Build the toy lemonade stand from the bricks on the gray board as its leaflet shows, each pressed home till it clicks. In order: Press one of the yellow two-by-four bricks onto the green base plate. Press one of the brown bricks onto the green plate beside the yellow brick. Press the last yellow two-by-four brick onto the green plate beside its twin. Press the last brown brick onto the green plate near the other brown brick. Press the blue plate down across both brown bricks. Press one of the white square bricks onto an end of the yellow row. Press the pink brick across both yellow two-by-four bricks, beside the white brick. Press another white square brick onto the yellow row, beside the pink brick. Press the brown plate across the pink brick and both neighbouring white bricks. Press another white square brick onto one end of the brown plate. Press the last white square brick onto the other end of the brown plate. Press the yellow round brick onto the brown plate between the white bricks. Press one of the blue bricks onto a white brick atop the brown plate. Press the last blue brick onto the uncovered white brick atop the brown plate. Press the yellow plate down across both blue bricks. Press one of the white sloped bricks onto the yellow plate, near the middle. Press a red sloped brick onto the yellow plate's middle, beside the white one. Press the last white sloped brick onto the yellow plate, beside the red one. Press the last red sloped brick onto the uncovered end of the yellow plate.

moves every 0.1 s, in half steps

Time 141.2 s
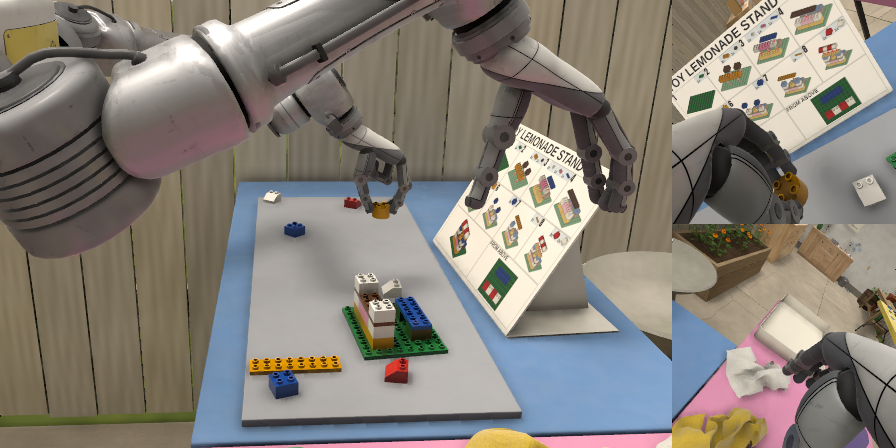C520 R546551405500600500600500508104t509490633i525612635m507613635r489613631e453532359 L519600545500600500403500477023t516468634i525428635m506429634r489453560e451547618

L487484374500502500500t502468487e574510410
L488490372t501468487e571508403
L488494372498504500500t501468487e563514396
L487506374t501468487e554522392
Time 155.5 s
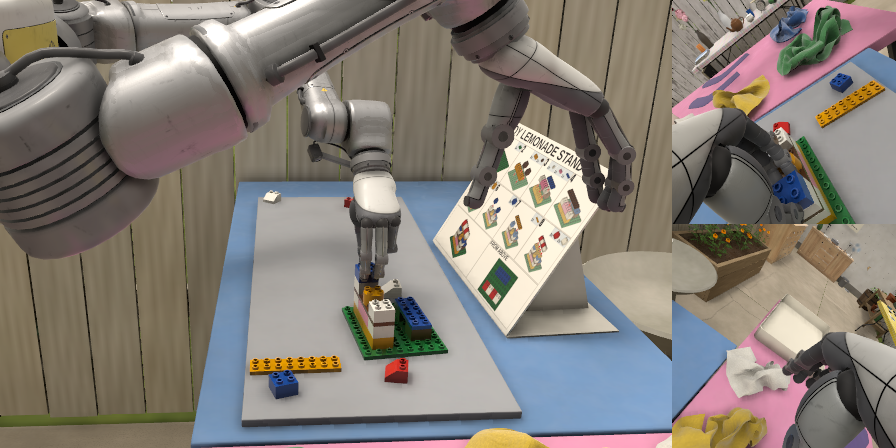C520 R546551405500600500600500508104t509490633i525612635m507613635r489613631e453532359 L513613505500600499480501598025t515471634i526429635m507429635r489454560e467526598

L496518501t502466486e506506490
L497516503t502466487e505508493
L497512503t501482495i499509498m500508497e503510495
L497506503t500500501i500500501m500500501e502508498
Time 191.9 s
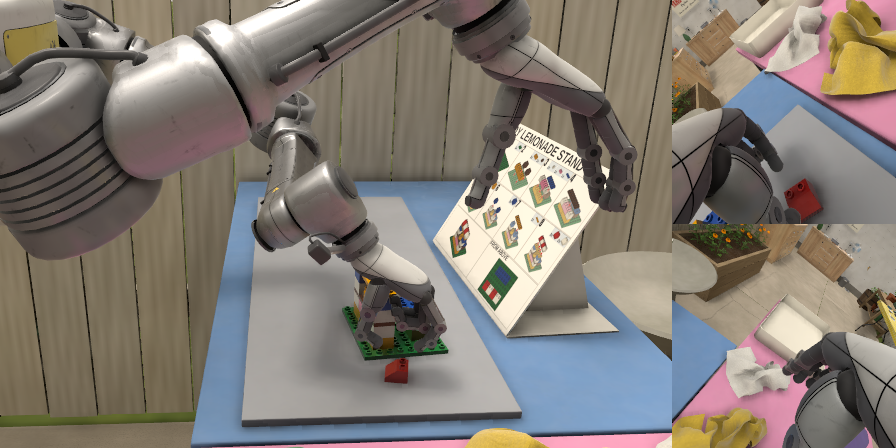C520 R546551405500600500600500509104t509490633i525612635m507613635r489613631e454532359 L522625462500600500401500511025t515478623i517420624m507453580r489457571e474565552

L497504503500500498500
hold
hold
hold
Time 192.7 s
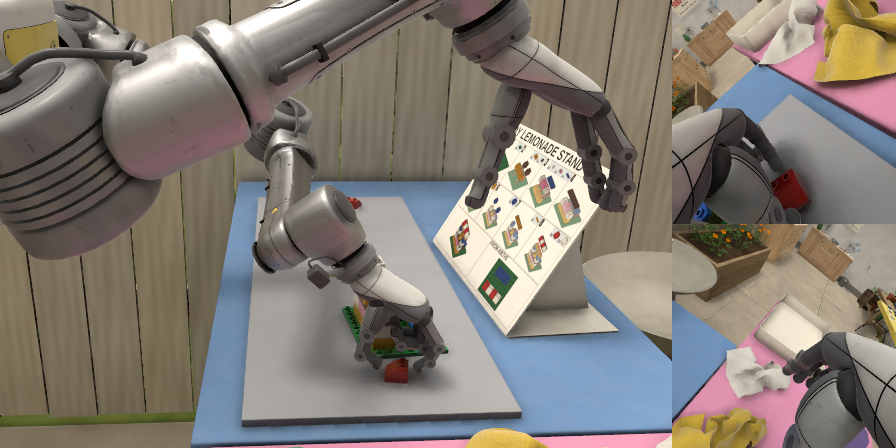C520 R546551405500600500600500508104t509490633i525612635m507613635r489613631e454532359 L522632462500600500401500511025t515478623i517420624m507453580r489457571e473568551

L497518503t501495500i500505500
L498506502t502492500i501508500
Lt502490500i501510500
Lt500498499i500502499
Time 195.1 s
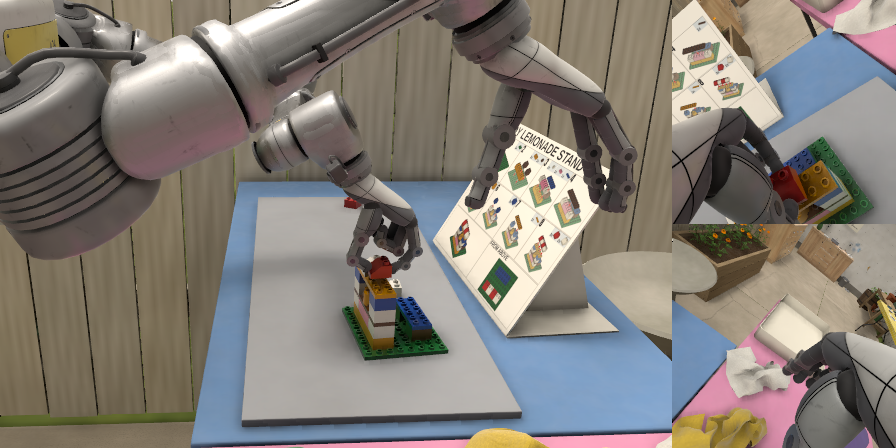C520 R546551405500600500600500508104t509490633i525612635m507613635r489613631e453532359 L516608488488599497403487480014t516470623i518429623m507452567r489454560e474557572

hold
hold
L497502505496494501500
L498504509492490502500
L498504509494494501500
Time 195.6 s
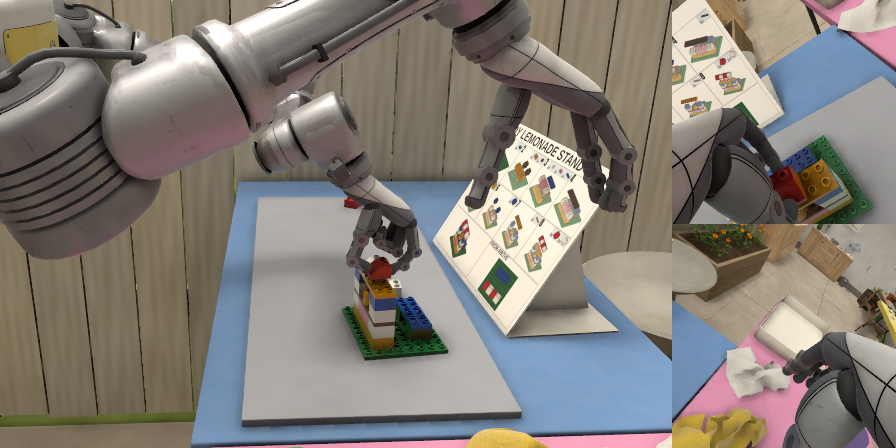C520 R546551405500600500600500509104t509490633i525612635m507613635r489613631e454532359 L516608489487599494404486476014t516470623i518429623m507452567r489454560e473558573

L497504505
L496504501
L498504500
L498506502
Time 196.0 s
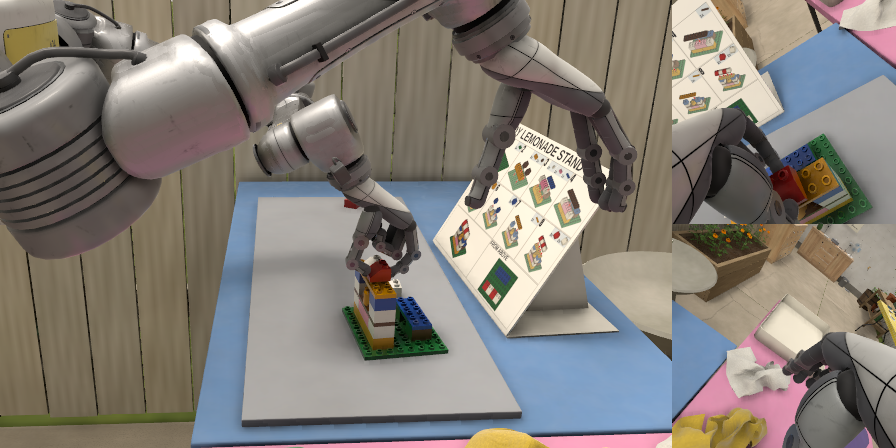C520 R546551405500600500600500509104t509490633i525612635m507613635r489613631e453532359 L516609489487599493404486476014t516470623i518429623m507452567r489454560e473559573

L497506503
hold
hold
L498510502497500507500t501487496i502510497m500500501r500500501
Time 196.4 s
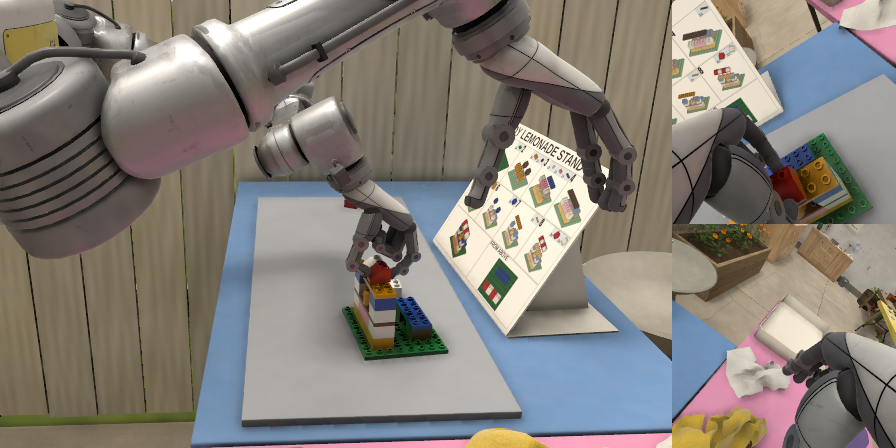C520 R546551405500600500600500508104t509490633i525612635m507613635r489613631e453532359 L516610489487599493404486476014t516471622i518429623m507452567r489454560e473560573

L500518502497500513500t501482494i502515495
L500522502t501482494
L498520502499500504500t501481494r500500499
L497520503t502481494i503514495
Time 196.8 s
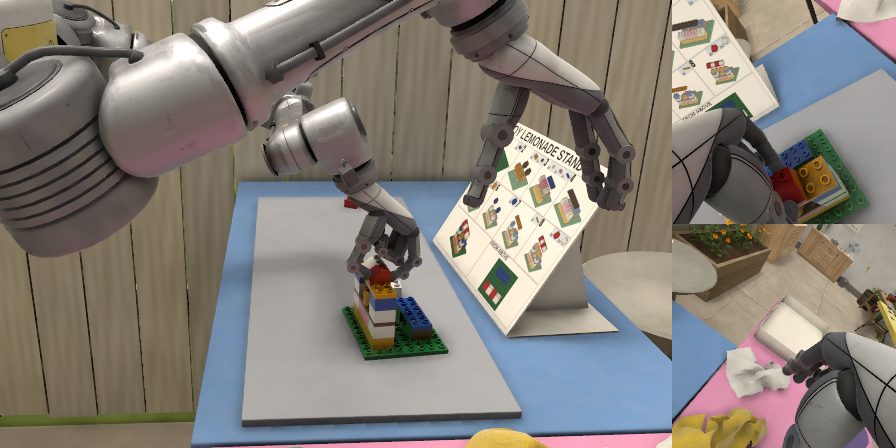C520 R546551405500600500600500509104t509490633i525612635m507613635r489613631e454532359 L516611489482598492405480476014t516472622i518431622m507452568r489454561e473560573

L497518503t501486496i502511497
L496512501t500495499i500504499r500500501
L496504501t500500501i500500501
L494498501t500501500i500499501
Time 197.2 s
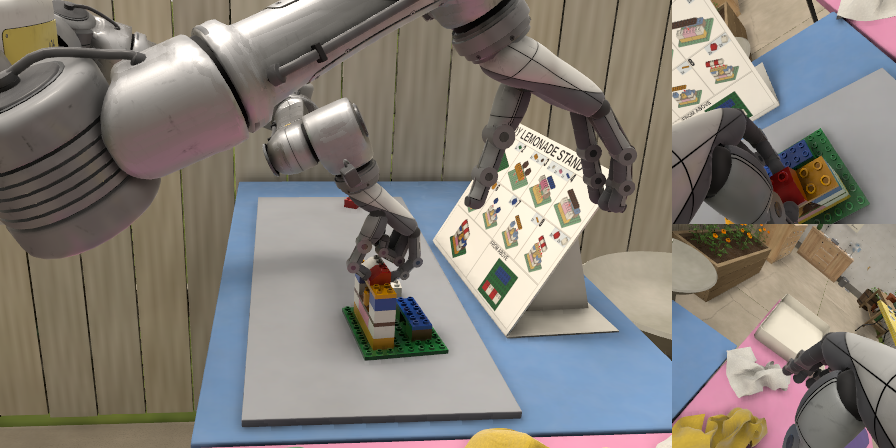C520 R546551405500600500600500509104t509490633i525612635m507613635r489613631e454532359 L516611489481598492405479476015t516473622i518431621m507452568r489454561e473560573

L494496501i500498501
L496496501t500502500
L496496501t499503500i499497500
Lt499505500i498492500m500501503r500501503
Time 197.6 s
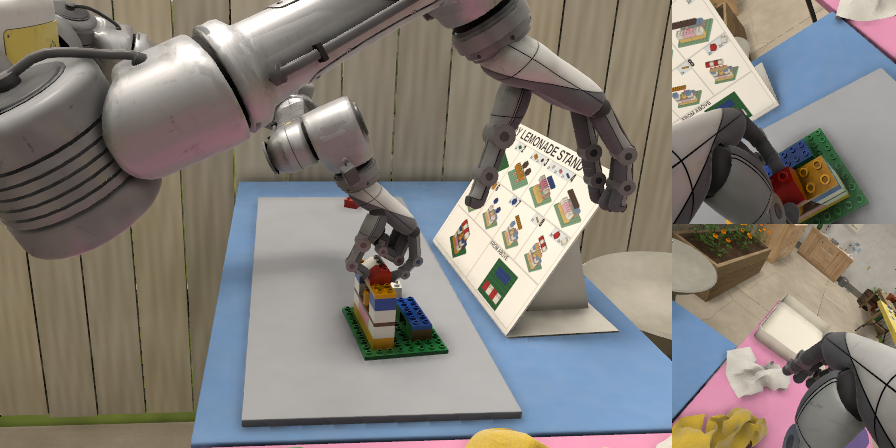C520 R546551405500600500600500508104t509490633i525612635m507613635r489613631e453532359 L516611489481598492405479476018t516474622i518428622m507452568r489454561e473560573

Li498490501m500500506r500501505
Li499494501m500500506r500501506
L498496502m500500507r500501506
L498482502m500501506r500502505
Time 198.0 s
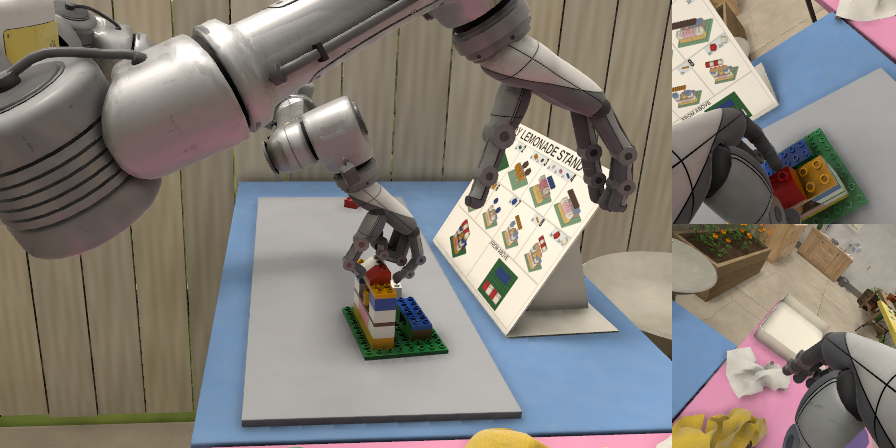C520 R546551405500600500600500508104t509490633i525612635m507613635r489613631e453532359 L516611489481598492405479476026t515478622i517420623m507452576r489455568e473560573

L497464507r500501503
L500450520501502496500e504468518
L507446539503506493500r500500501
L511472569504510491500m500500501
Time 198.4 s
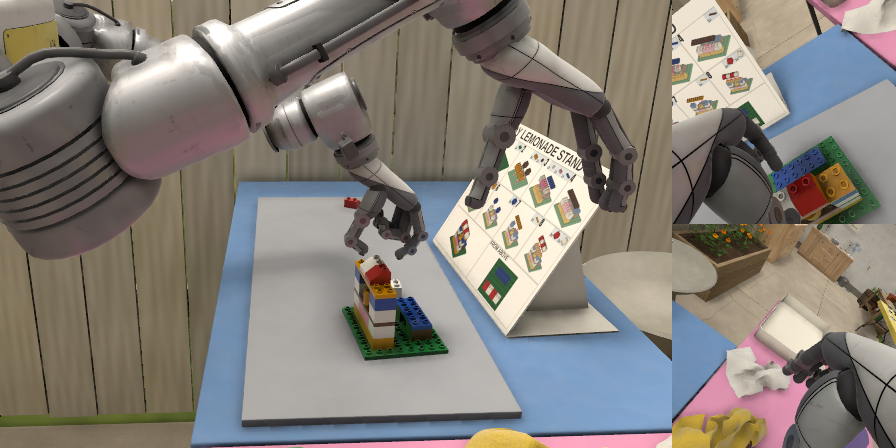C520 R546551405500600500600500509104t509490633i525612635m507613635r489613631e453532359 L517601493483598493404482478026t515478622i517420623m507453580r489456571e473554577

L517506595506514489500
L518530602505514487500
L517542597503514485500e456516581
L515554589503512487500e455520573
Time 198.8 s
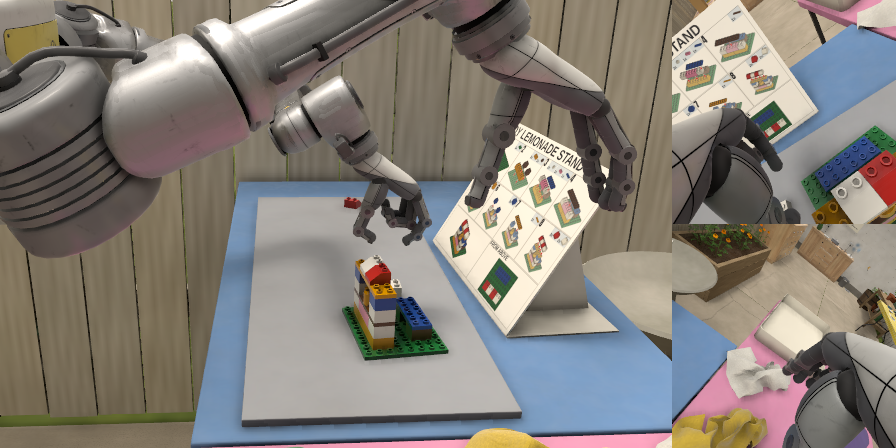C520 R546551406500600500600500509104t509490633i525612635m507613635r489613631e453532359 L522607514493600497401492488026t515478622i517420623m507453580r489457571e465556596

L514564581503512487500e454528561
L509570561502508489500e460536542
L505568542501504494500
L500552520
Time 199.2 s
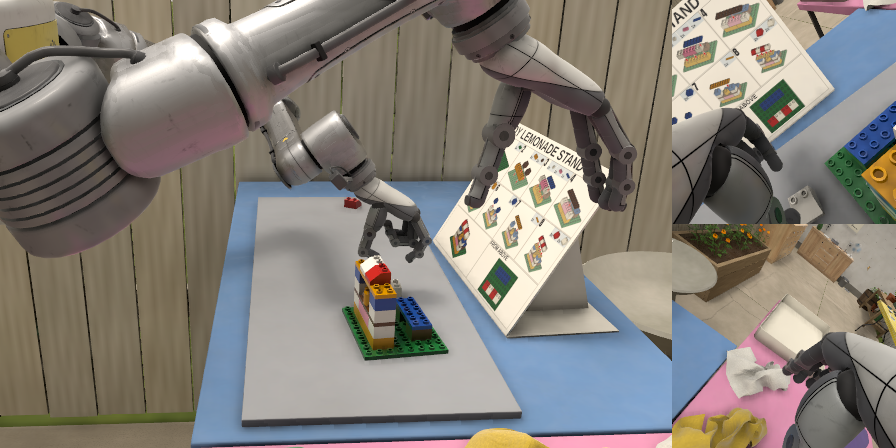C520 R546551405500600500600500508104t509490633i525612635m507613635r489613631e453532359 L525621528499600500400499494026t515478622i517420623m507453580r489457571e457562606

L497534507500502498500
L498516500
hold
hold
hold
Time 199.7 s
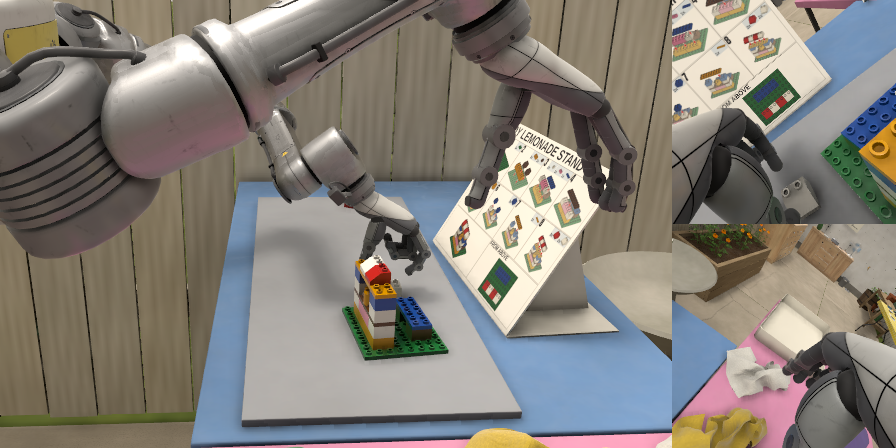C520 R546551405500600500600500509104t509490633i525612635m507613635r489613631e453532359 L525626528500600500400500495026t515478622i517420623m507453580r489457571e456565606

L498518502
L498538502
L498540502
L496530501t500498500i500501501
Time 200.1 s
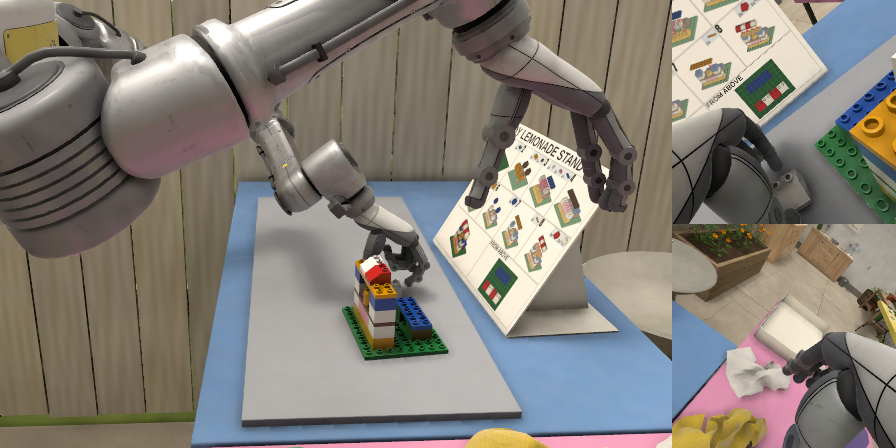C520 R546551405500600500600500509104t509490633i525612635m507613635r489613631e453532359 L525632529500600500400500495026t515478622i517420623m507453580r489457571e454569605

L496516501t501495500i501505501e501506496
L498506502t501492500i501508500
Lt502490500i501510500
Lt501495500i501506500
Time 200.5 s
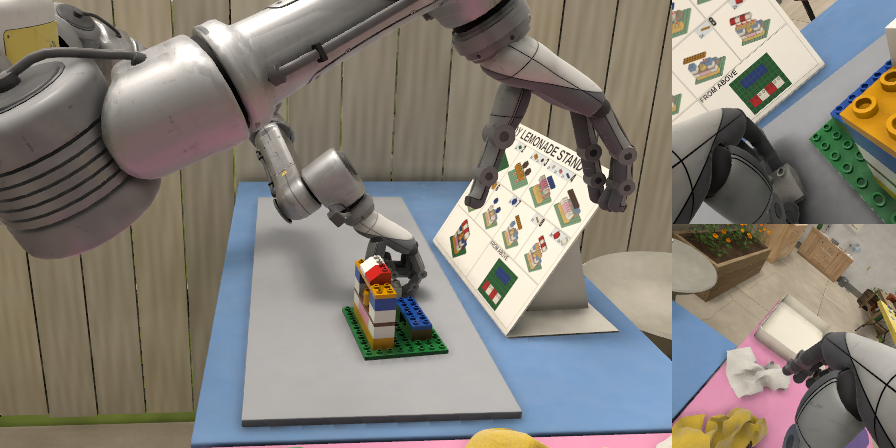C520 R546551405500600500600500509104t509490633i525612635m507613635r489613631e453532359 L525635529500600500400500495015t516471623i518427624m507453580r489457571e454570604

Lt500499499i500501499
Lt500497499i501504498m500500498r500500499
L498498500t500494498i501507497m500500496r500500497
L498490500t500492498i501508497
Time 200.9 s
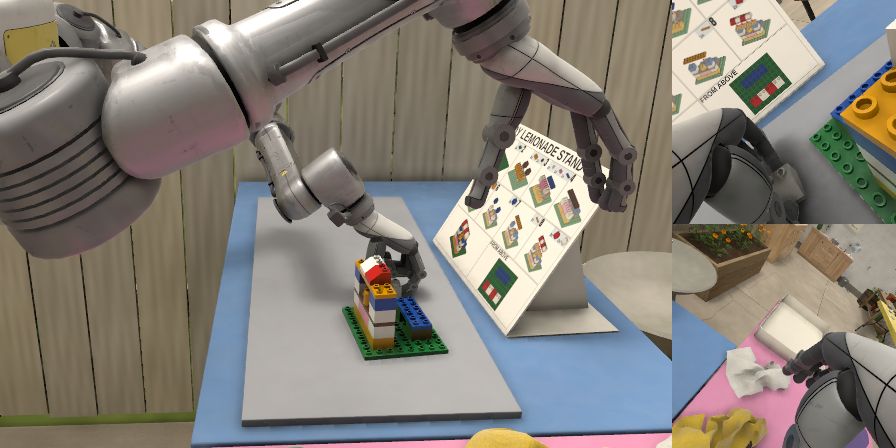C520 R546551405500600500600500508104t509490633i525612635m507613635r489613631e453532359 L525635529500600500400500495014t516471622i518428623m507453578r489457570e454570604

L496478501t501491498m500500496r500500497
L498456500t501491498m500500497r500500497
L497432495t501491498m500500497r500500497
L495406479500498502500t501491497m500500497r500500497e527448492
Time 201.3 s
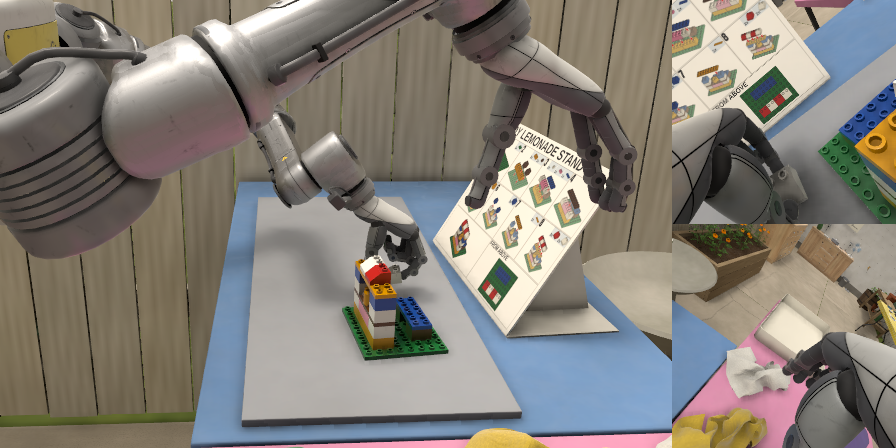C520 R546551405500600500600500509104t509490633i525612635m507613635r489613631e453532359 L525626528500600500400500495013t516471623i518429623m507453574r489457566e456566605

L493392461501496504500e540440475
L490398435499494506500t501491497m500500497r500499497e550446450
L487412411500492508500
L485428395500490508500t501492498m500499497r500499497
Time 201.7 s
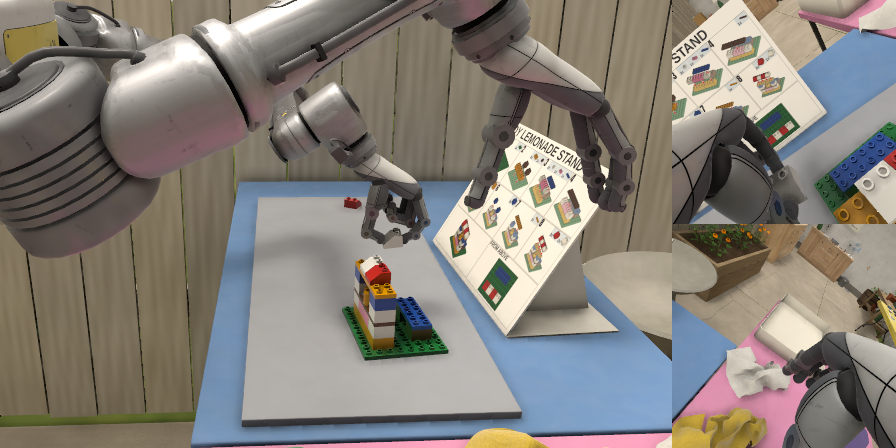C520 R546551405500600500600500508104t509490633i525612635m507613635r489613631e453532359 L523605514497600499401497490013t516470622i518429623m507453570r489456563e465554596

L483444387500490508500
L480464382500490510500e548482383
L481484383498490511500t501492497m500499499r500498499e538488383
L484520409499492506500
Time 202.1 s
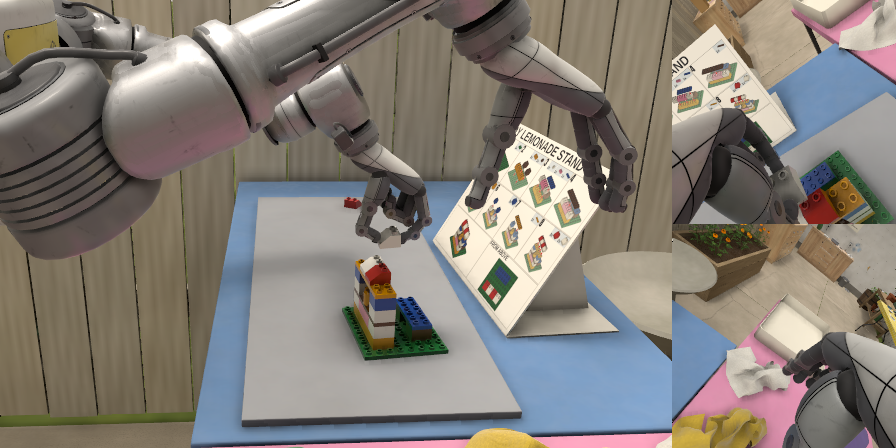C520 R546551405500600500600500508104t509490633i525612635m507613635r489613631e454532359 L519597489489599498402489482014t516471623i518429623m507452568r489455561e475551572

L490550443498494502500
L494552475
L497536495
L497518503
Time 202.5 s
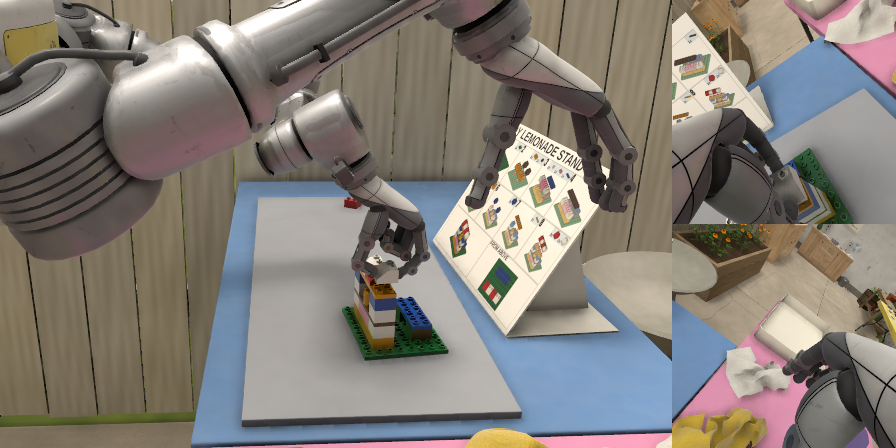C520 R546551406500600500600500509104t509490633i525612635m507613635r489613631e454532359 L518607480488599497403487480014t516471622i518429623m507451568r489453560e476557564

hold
hold
hold
L499502506496494501500
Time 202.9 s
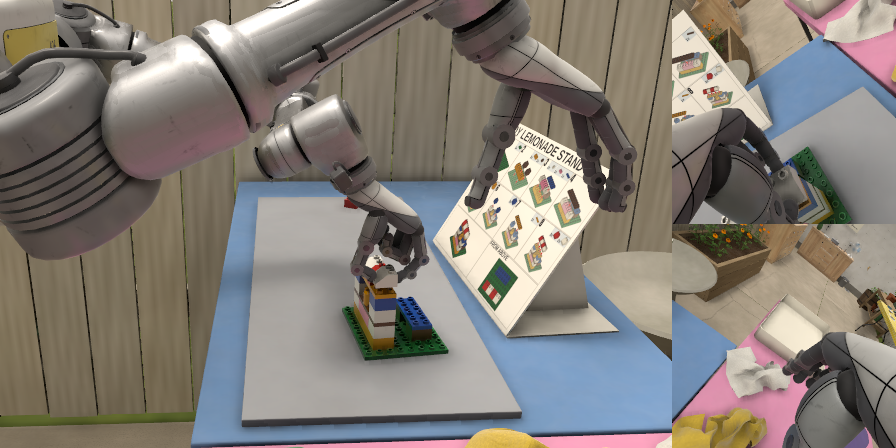C520 R546551405500600500600500508104t509490633i525612635m507613635r489613631e453532359 L518608480488599497403488480014t516471622i518429623m507451568r489453560e475557564

L498504511492490502500
L498504509
L497504505
L497504503
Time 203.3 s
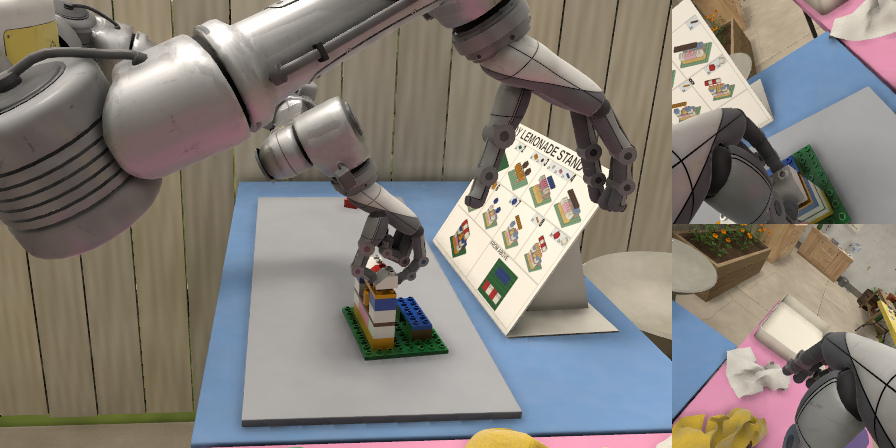C520 R546551406500600500600500509104t509490633i525612635m507613635r489613631e454532359 L518609482487599493404486476014t516471622i518429623m507451568r489453560e475559565

L498504500
L498506500
L498506502
hold
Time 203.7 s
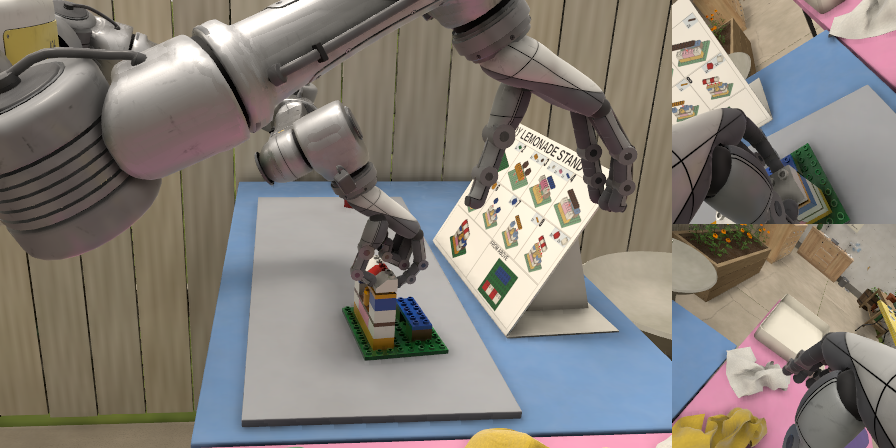C520 R546551405500600500600500508104t509490633i525612635m507613635r489613631e454532359 L518610481487599493404486476014t516471622i518429623m507451568r489453560e474560565

Lt501491498i501506499
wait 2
L497498505498498500500
L495496505
hold
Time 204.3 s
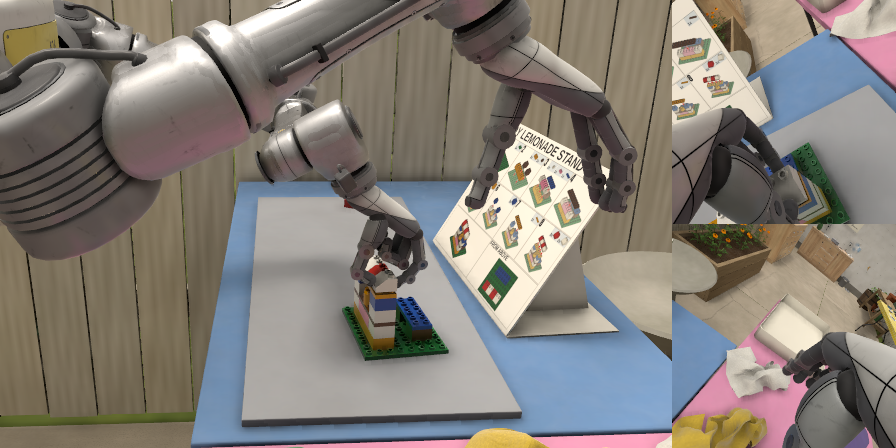C520 R546551405500600500600500508104t509490633i525612635m507613635r489613631e454532359 L517610482487599492404486476014t516471622i518429623m507451568r489453560e474560566

hold
L498500502
L498504502
hold
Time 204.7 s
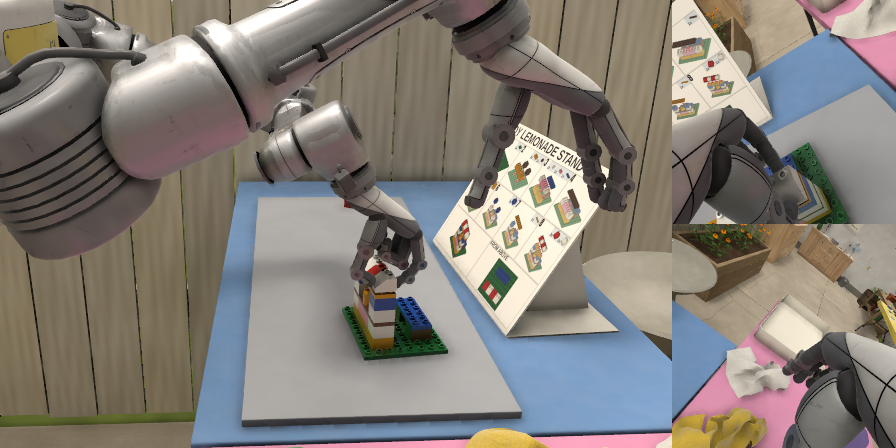C520 R546551405500600500600500509104t509490633i525612635m507613635r489613631e454532359 L517610482487599492404486476014t516471622i518429623m507451568r489453560e474561566

hold
L500510502498500509500t501489497i501507498
L500518502497500513500t502483494i502513495m500500501r500500501
L498522502498500511500t502481493i502514495
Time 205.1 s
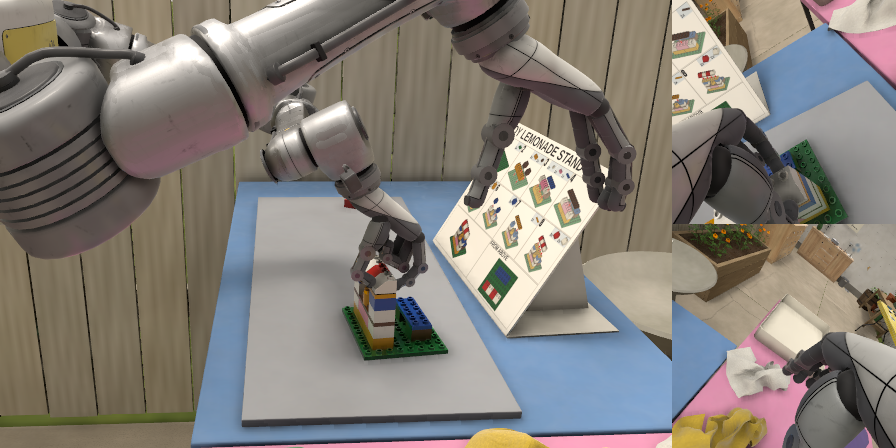C520 R546551405500600500600500509104t509490633i525612635m507613635r489613631e454532359 L518611482483598491405481476014t516471622i518430622m507451568r489453560e474561566

L498522502499500504500t502480493m500500499
Lt501484496i502512496m500500499
Lt501488497i501508498m500501500
L494510501t500496499i500503500m500500501
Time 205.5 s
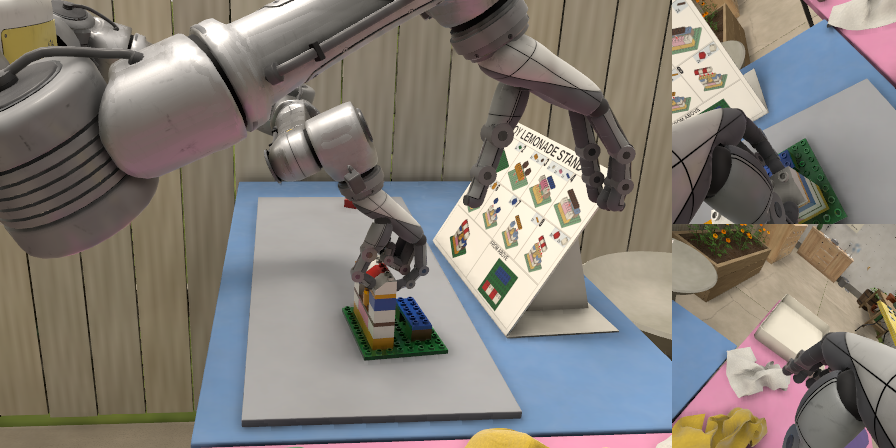C520 R546551405500600500600500509104t509490633i525612635m507613635r489613631e454532359 L518612482482598490405480475015t516473622i518432621m507452568r489453561e474561566

L494504501t500499500i500499501
L494498501t500501500
L494494501i500498501e502492500
Lt500501500i500498500
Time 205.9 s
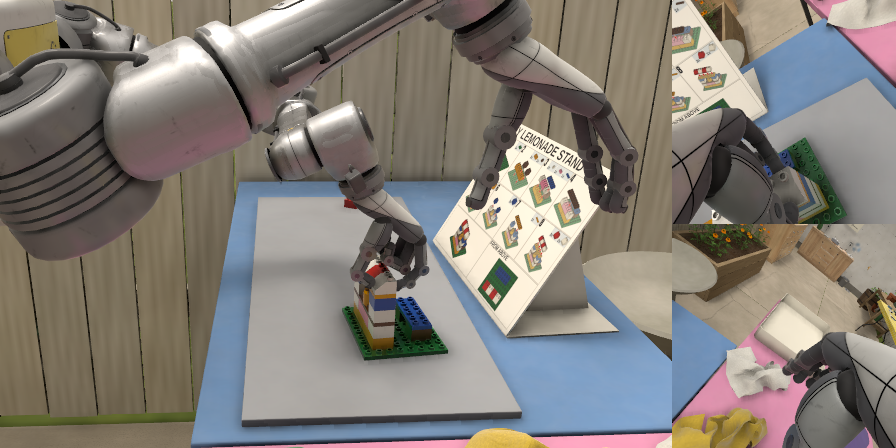C520 R546551405500600500600500509104t509490633i525612635m507613635r489613631e454532359 L518611482481598491405479476017t516473622i518430622m507451569r489453561e474561566

Lt499503500i499497500
Lt499505500i498492500m500501503r500501503
Li498492501m500501507r500502506
Li499494501m500502508r500503507
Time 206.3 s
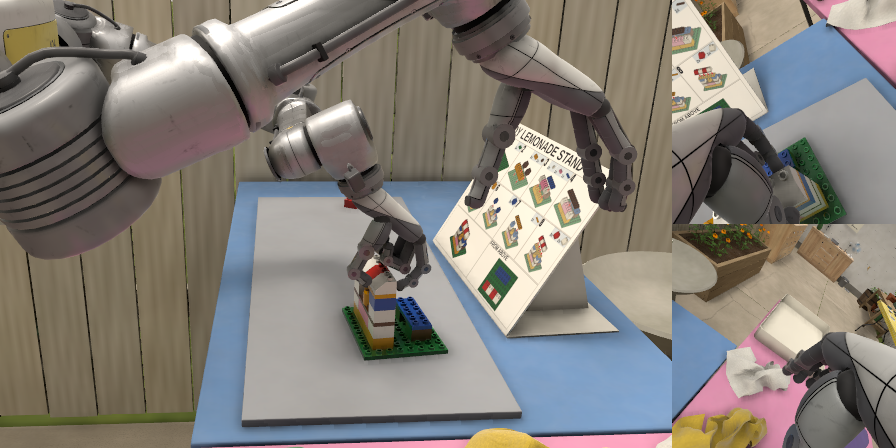C520 R546551405500600500600500508104t509490633i525612635m507613635r489613631e453532359 L517611482481598491405479476024t515478622i517422622m507452572r489455564e474560566

L498494502i500498501m500500506r500501505
L498478502i500500501m500500504r500501504
L497458505i500500501m500500503
L497432513500498500500
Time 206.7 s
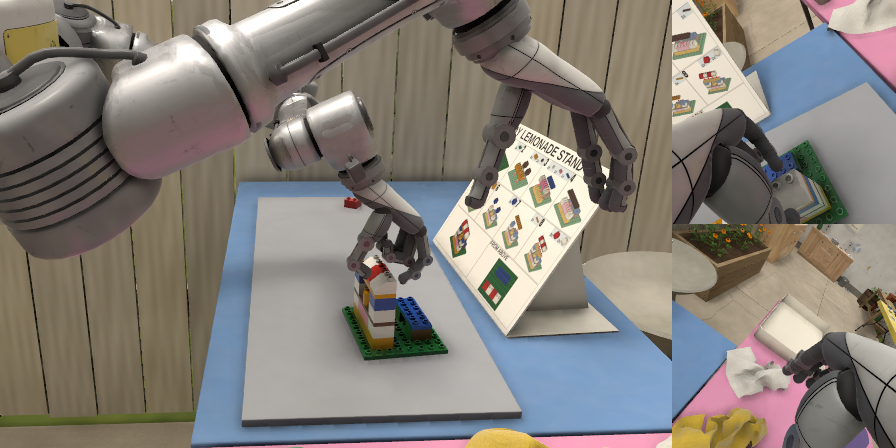C520 R546551405500600500600500509104t509490633i525612635m507613635r489613631e453532359 L518607482481598491405479476026t515478622i517420623m507453579r489457570e475558566

L496414529500496500500r500500501
L494420565502492498500e499456551
L492440602503486497500e489460578
L493466624503482497500e478452597
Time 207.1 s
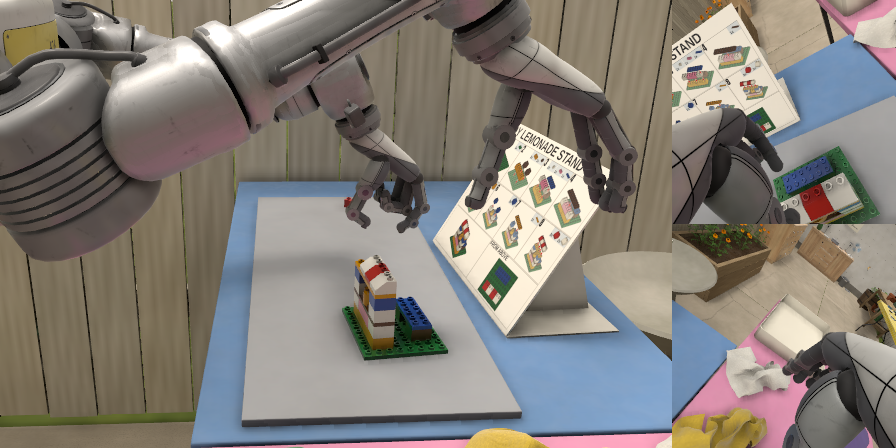C520 R546551405500600500600500509104t509490633i525612635m507613635r489613631e454532359 L517592492483598490406481471026t515479622i517420624m507453580r489457571e474549578

L492486631502482498500e467466601
L490502633503482497500e456488600
L490512633503480497500e449496595
L492518631504480499500
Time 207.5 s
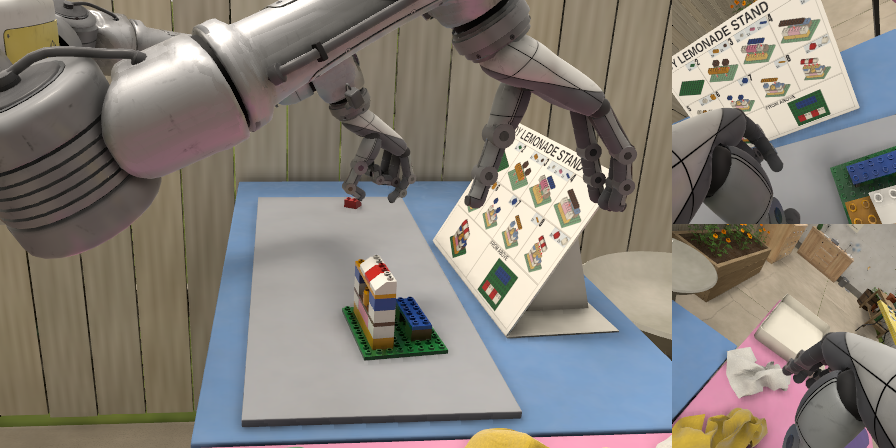C520 R546551405500600500600500509104t509490633i525612635m507613635r489613631e453532359 L516590523488599489412485456026t515479622i517420624m507453580r489457571e465545601

L492522631504482499500
L492524631503482497500
L489526629505482497500
L491528629505482497500e433498566
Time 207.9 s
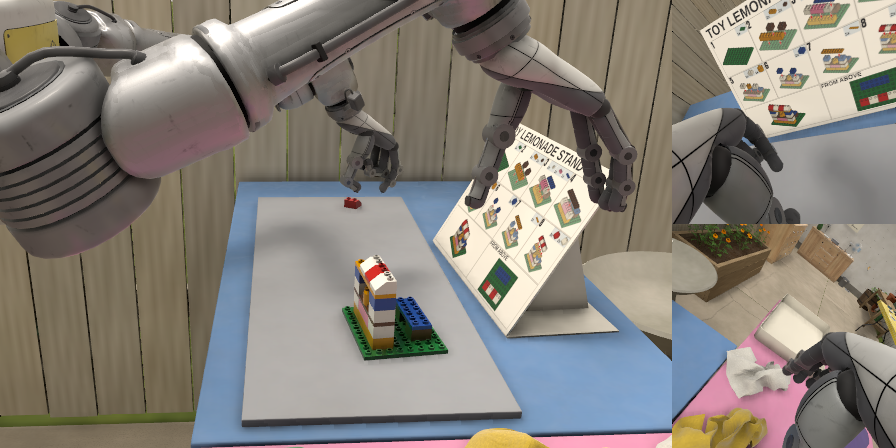C520 R546551406500600500600500509104t509490633i525612635m507613635r489613631e453532359 L515596552491599491418487444026t515479622i517420624m507453580r489457571e450546619

L491528627503482497500e431496560
L491530627503480497500e432496554
L493532626505480497500e436504545
L493532626505482497500e439506538
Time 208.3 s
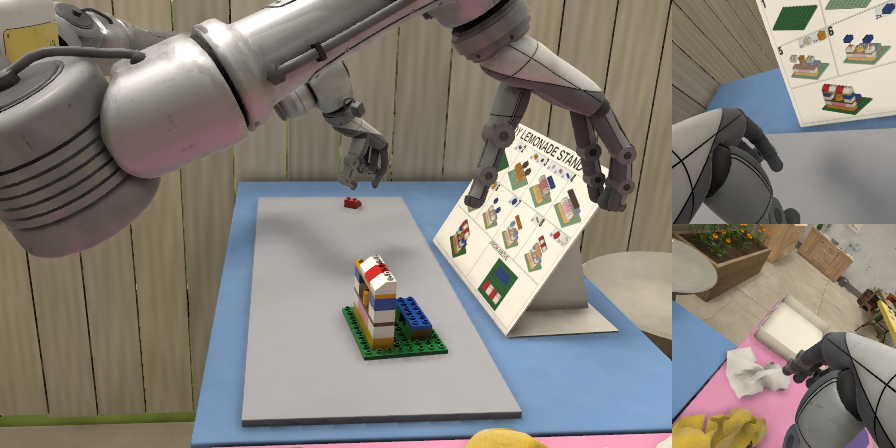C520 R546551406500600500600500509104t509490633i525612635m507613635r489613631e453532359 L513603580494600492427491432026t515479622i517420624m507453580r489457571e435545631

L491532625505482497500
L491534625505482497500
L493536624505482497500
L492536623505482497500
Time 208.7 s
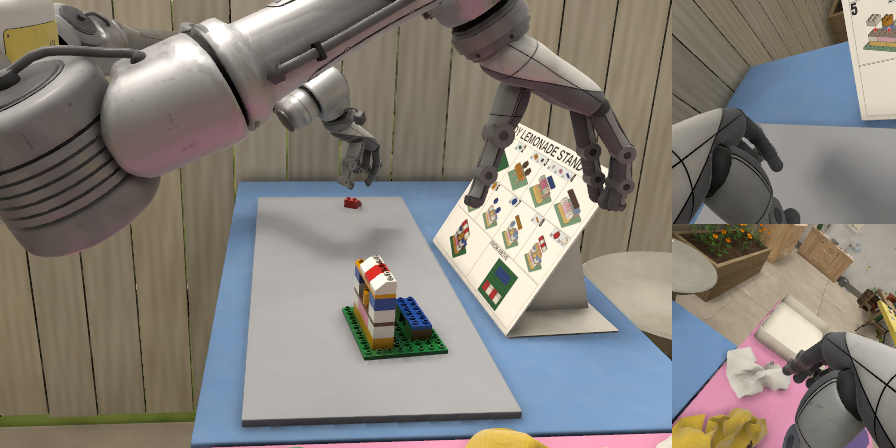C520 R546551406500600500600500509104t509490633i525612635m507613635r489613631e453532359 L512611608497600495437494423026t515479622i517420624m507453580r489457571e422545638

L492538623505482497500e468500513
L492538623505482497500e475502509
L492538621505482497500e479508507
L493536608503484497500e484514503
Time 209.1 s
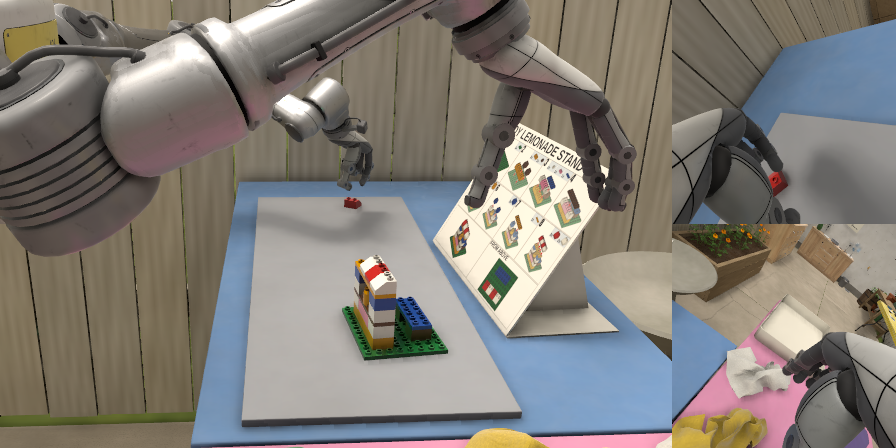C520 R546551406500600500600500509104t509490633i525612635m507613635r489613631e453532359 L511618632498600498446497416026t515479622i517420624m507453580r489457571e415545641

L495534589503486497500e496516499
L497528560503490497500e502514498
L497520531503494497500
L498510511
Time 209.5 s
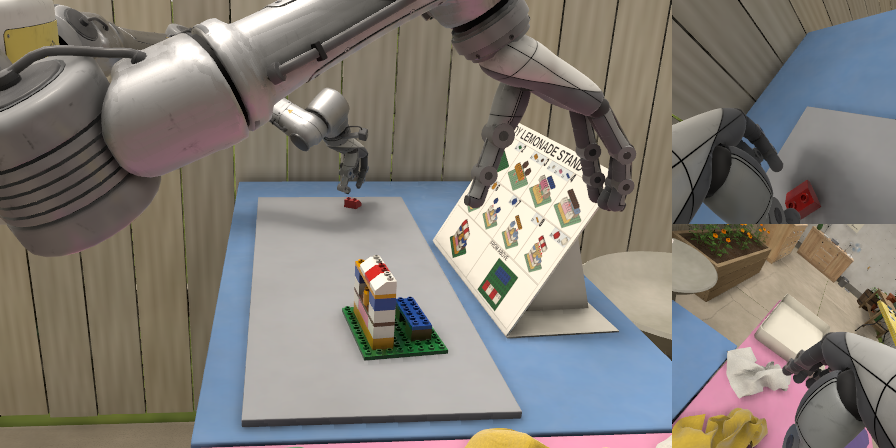C520 R546551406500600500600500508104t509490633i525612635m507613635r489613631e454532359 L510625649500600499454499411026t515479622i517420624m507453580r489457571e413547641

hold
hold
hold
hold
hold
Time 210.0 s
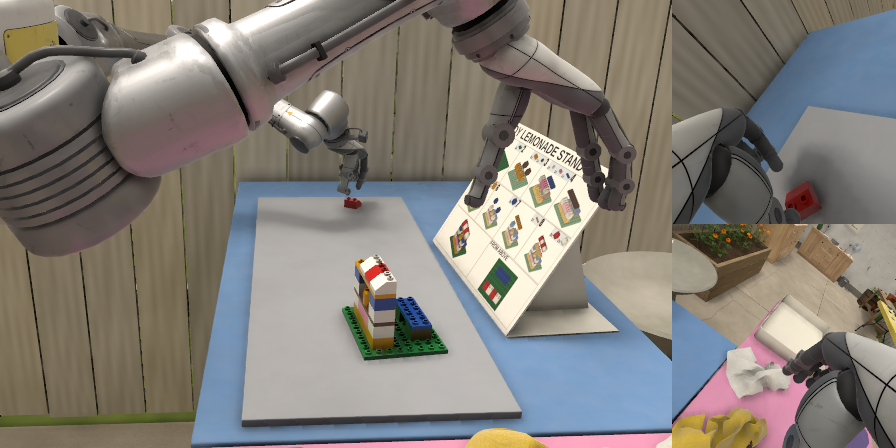C520 R546551406500600500600500509104t509490633i525612635m507613635r489613631e454532359 L510626650500600500455500411026t515479622i517420624m507453580r489457571e413548641

L499498496
hold
L499496496
hold
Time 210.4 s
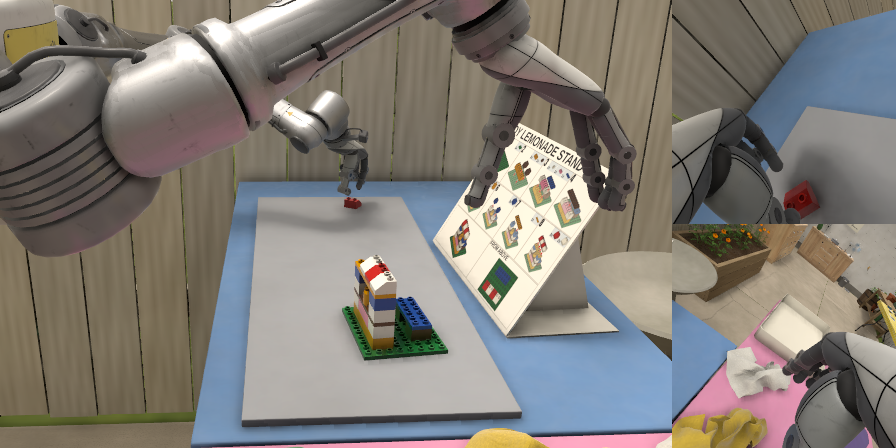C520 R546551406500600500600500508104t509490633i525612635m507613635r489613631e454532359 L511626650500600500455500411026t515479622i517420624m507453580r489457571e414548641

hold
L498518500
L498538500500502500500
L498540500
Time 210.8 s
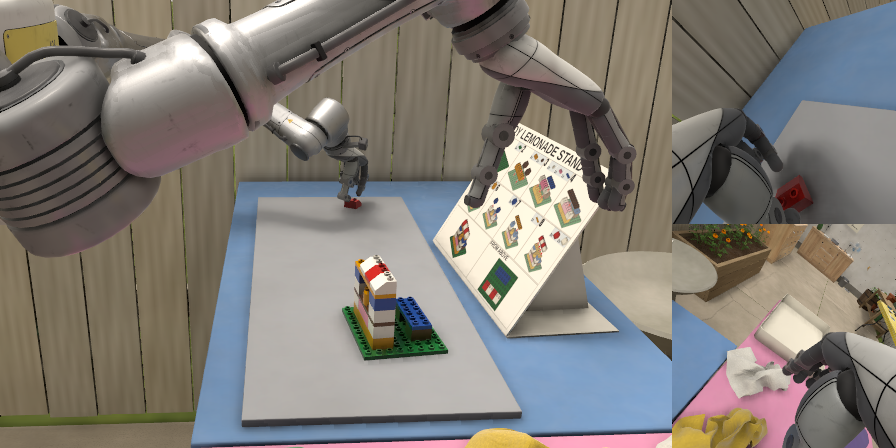C520 R546551406500600500600500508104t509490633i525612635m507613635r489613631e454532359 L511630650500600500454500411026t515479622i517420624m507453580r489457571e414550641

L498532500t500499500i500502500
L496518501t501495500i501505500
Lt501492500i501508500
L497500497t502490500i501510500
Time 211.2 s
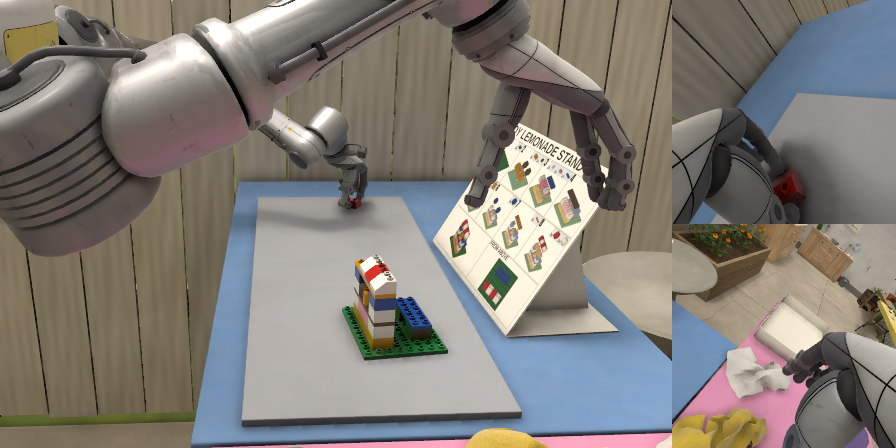C520 R546551406500600500600500509104t509490633i525612635m507613635r489613631e454532359 L510635650500600500454500411017t516473622i518426624m507453580r489457571e415553640

Lt500499500i500501500
Lt500498499i501503498m500500499r500500499
Lt500495498i501507497m500500496r500500497
Lt500494499
